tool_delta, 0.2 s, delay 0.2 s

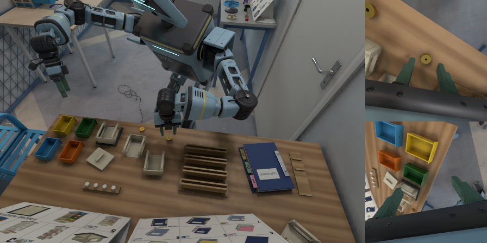R -533 621 675, 16 91 -38, -37 41 83, 100. L -53 729 525, 0 100 0, 99 0 15, 45. Base. Camera 1583, 1 78 63, 100 -2 0

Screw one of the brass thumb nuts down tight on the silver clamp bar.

R500500500 L498501530500500500493 B500500500
